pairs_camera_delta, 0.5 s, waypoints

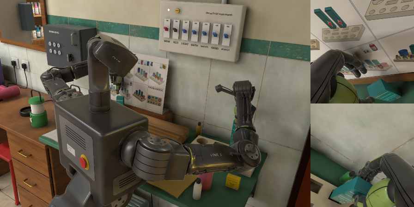R 373 90 1203, -6 92 39, 56 -29 77, 20, tips 15 29 124, 24 63 125, 6 64 125, -10 43 56, -22 41 51. L -203 -77 1514, -4 92 39, -12 38 -92, 46, tips 15 -16 124, 23 -77 125, 6 -78 125, -10 -40 66, -21 -39 60. Base. Camera 1559, 4 -92 -39

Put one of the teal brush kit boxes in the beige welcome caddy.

R: position x=+0 y=+8 z=+5 rotation rx=-0.8 ry=+0.3 rz=+0.1 grip=-15 thumb thumb_x=+3 thumb_y=+21 thumb_z=-6 index index_x=-3 index_y=-13 index_z=-4 middle middle_x=+0 middle_y=-8 middle_z=-3 ring ring_x=+0 ring_y=+0 ring_z=+0 little little_x=+0 little_y=+0 little_z=+0 | L: position x=+0 y=+0 z=+0 grip=+1 thumb thumb_x=+0 thumb_y=+0 thumb_z=+0 ring ring_x=+0 ring_y=+0 ring_z=+0 little little_x=+0 little_y=-1 little_z=+0 | base forward=+0 left=+0 turn_left=+0.0
